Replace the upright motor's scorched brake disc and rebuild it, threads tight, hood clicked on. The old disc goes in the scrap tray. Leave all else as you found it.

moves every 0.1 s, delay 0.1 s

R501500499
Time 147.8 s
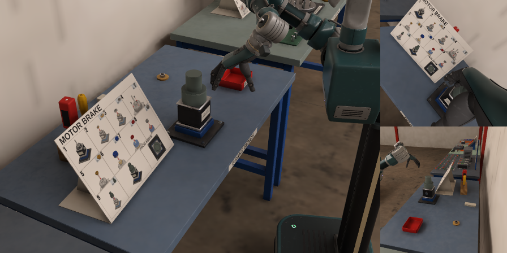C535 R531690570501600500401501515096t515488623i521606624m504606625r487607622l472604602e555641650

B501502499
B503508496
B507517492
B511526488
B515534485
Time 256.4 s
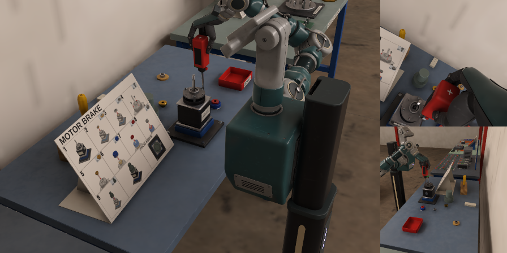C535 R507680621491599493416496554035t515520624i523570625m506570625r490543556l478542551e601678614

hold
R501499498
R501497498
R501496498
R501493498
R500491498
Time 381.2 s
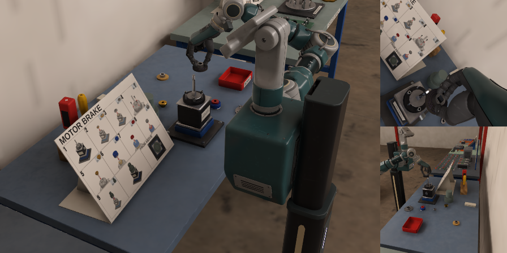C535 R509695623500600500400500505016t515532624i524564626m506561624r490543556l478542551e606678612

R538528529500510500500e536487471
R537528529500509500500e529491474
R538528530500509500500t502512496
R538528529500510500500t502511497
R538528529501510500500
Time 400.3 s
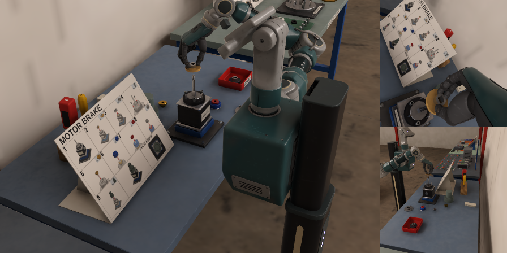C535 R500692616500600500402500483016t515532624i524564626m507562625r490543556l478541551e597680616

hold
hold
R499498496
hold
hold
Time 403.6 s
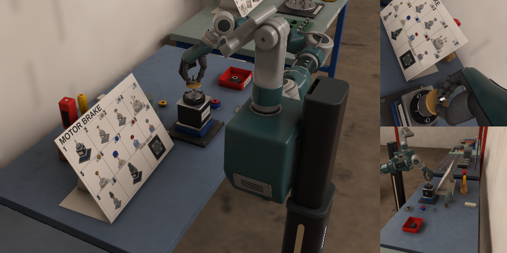C535 R501710617500600500402500482016t515532624i524564626m507562625r490543556l478541551e603679614

R500507499
hold
hold
hold
R501501498
R501504498
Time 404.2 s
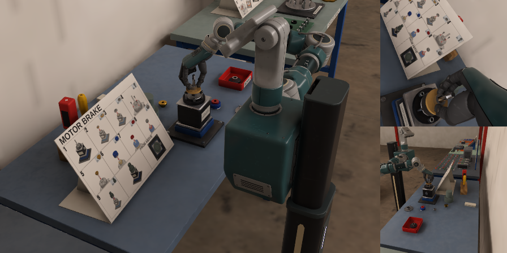C535 R501714617500600500402500482016t516532624i524564626m507562625r490543556l478541551e604679613

R501505498
R500505499
R500504499
R500505499
R500505499
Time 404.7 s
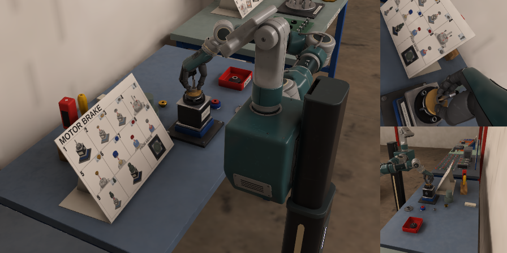C535 R501716617500600500402500482016t516532624i524564626m507562625r490543556l478541551e605679613

R500505499
R500504499
R500505499
R500505499
R500499499
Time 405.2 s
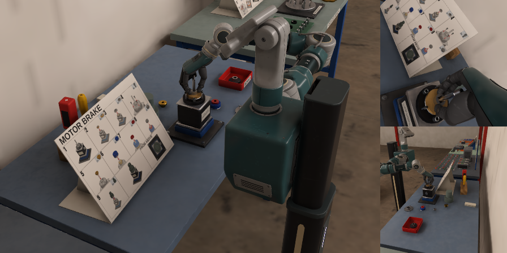C535 R501719617500600500402500482016t516532624i524563626m507562624r490543556l478541551e605679613

hold
hold
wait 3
Rt501516495m500497499
Rt501508498i499494498m500499500
Rt500499500i500501500m500501500
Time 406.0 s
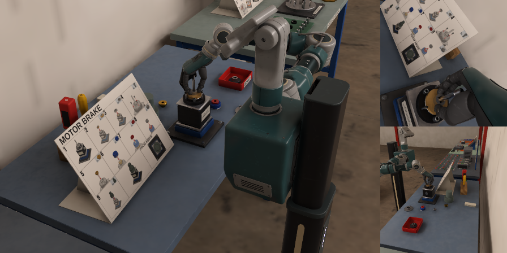C535 R501719617500600500402500482016t516531624i524563626m507562625r490543556l478541551e605679613

hold
Rt500499500i500502500m500502500
Rt500498500i500502500m500502500
Rt500497500i500503500m500503500
Rt500494500i500505500m500506500r500499502l501498502
Rr500498506l501498506
Rr500499505
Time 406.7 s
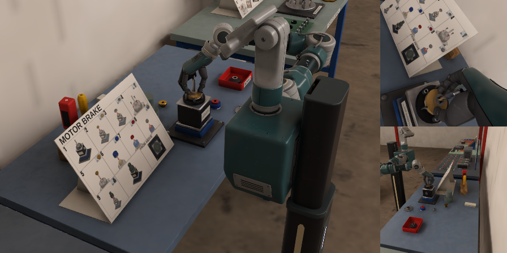C535 R501719617500600500402500482028t516525624i524569626m507568625r490542557l479540552e605679613

Rr500499503l500499503
R500493498t499500500r500498503l500500502
R500482498r500498503l500500502
R501471498r500499503
R501463498l500500502
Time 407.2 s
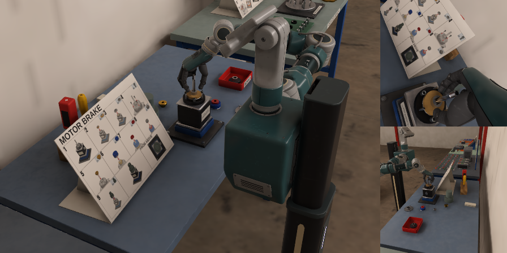C535 R501714617500600500402500482032t515523624i524571626m507570625r490539564l478539558e605679613

R501460498r500501501
R502459500i500499499r500501501
R513470506500498499500
R529487515500495499500
R539508521500494500500
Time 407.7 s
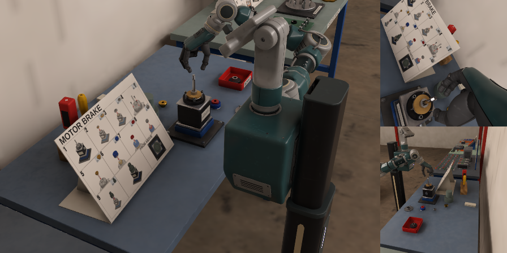C535 R504697619500600500402500480031t515523624i524570625m507570625r490540566l478539560e601679615

R538526521500494500500
R534536519500494500500
R532539518500495500500e524494481
R532540518501495500500
R532539519501495500500
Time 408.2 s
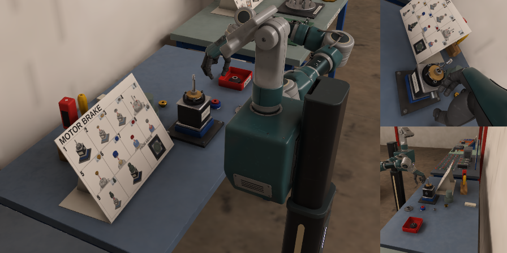C535 R524712630500600500404500470031t515523624i524570625m507570625r490540566l478539560e617674604

R533539519500495500500
R532540518500495500500
R532540518501495500500
R532539519501494500500
R530539518501495499500
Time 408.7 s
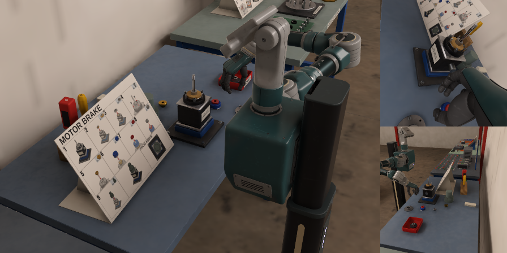C535 R541733640499600500408499462031t515523624i524570625m507570625r490540566l478539560e623673599

R527538516500495499500
R520533511
R510527505501498500500
R503516500
R500506499
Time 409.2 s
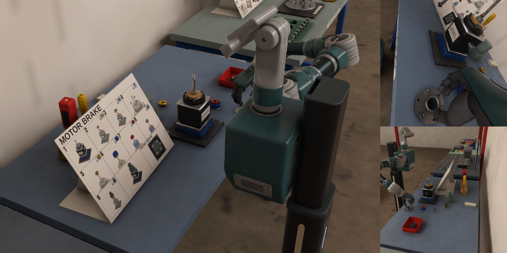C535 R552751646500600500410500456031t515523624i524570625m507570625r490540566l478539560e621675601

hold
hold
R499504499t500496500i500504500m500504500
R499508500i500505500m500505500
R499510500t500496500
R500509499
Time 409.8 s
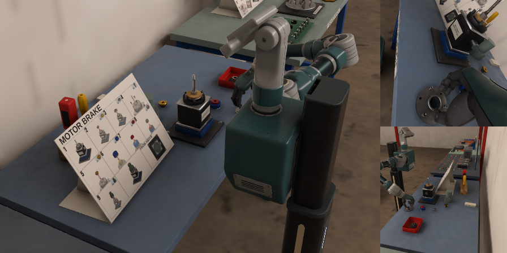C535 R552753647500600500410500456037t515521624i524573625m507573625r490540566l478539560e620675602

R500505498
hold
hold
hold
R500500499
R500502499
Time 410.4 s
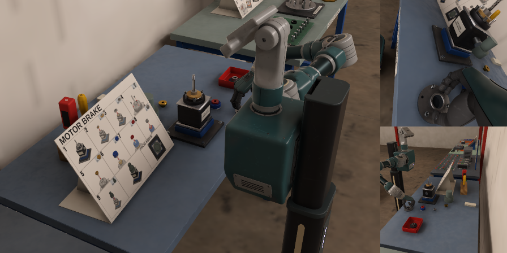C535 R552756646500600500410500456041t515519624i524575625m507575625r490540566l478539560e620676602

R500504499
R500504499
R500504499
R500504499
R500499499
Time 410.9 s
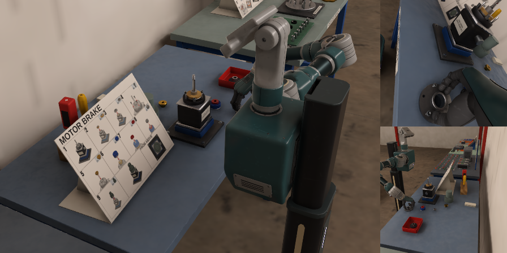C535 R552758646500600500410500456041t515519624i524575625m507575625r490540566l478539560e619676603

hold
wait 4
R500500499t500502500
Rt500506500i500495500m500494500
Ri500490500m500490500
hold
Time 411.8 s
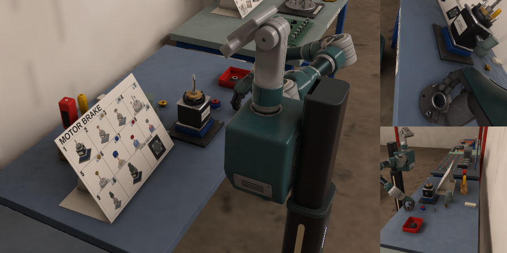C535 R552758647500600500410500456039t515520624i524574625m507574625r490540566l478539560e619676603

Rt500499500i500501500
Rt501504500i499500500m499500500
R500501499t501512498i499496499m499498499r500500498l501500498
Rt502519495i499491498m499494497r500500497
Rt502519495i499491498m500493497l501501497
Rt502519495i499490498m500491497r500500497
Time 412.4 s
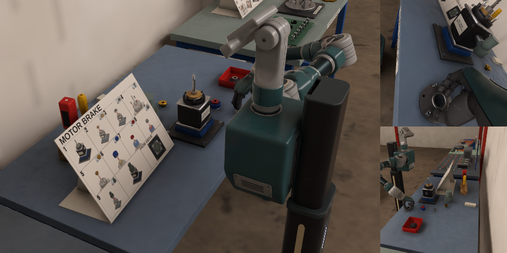C535 R552758647500600501410500456029t515524624i524569625m506567625r490540564l479539558e619676603

Rr500500497l501500498
Rr500500497l500500498
R499499498m500492498r500500497l500500498
R499493498
R500485499t501515496i498491498m500494498r500501497l500501498
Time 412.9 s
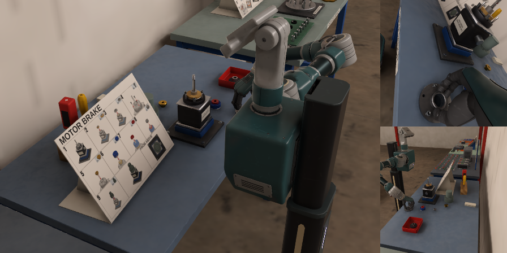C535 R552758646500600500410500456028t515524624i525569625m506566625r490540559l479540554e619676603

R500480499t501513497i498492498m500495498l500501498
R498477497t501512497l500501498
R493471494500498500500t501514497i499491498r499501499l500501498
R487464491500496500500t501516496i499490498m500493497
R478459486500493500500t501518495r499502499
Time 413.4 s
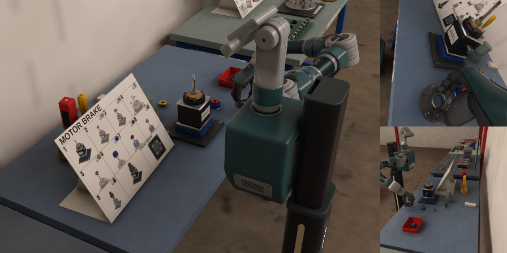C535 R550746645500600501411500454028t515524624i524569625m506566625r490541557l478542551e621674601

R471456482500491500500i498490497m500493497
R468455479499490500500
R468455479499489500500
R468455480500489500500
R468455480500490500500
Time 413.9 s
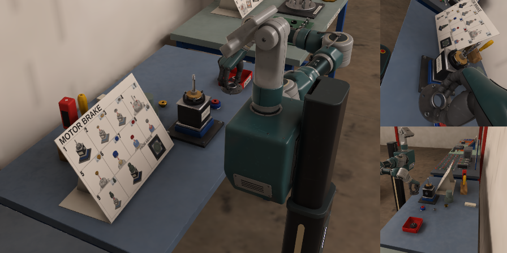C535 R534723636500600500420500440028t514524624i524569625m506566625r490543556l478542551e617675604

R468455480500490500500
R468455480500490500500
R467456479500490500500
R466459478500489500500
R463472476500488500500
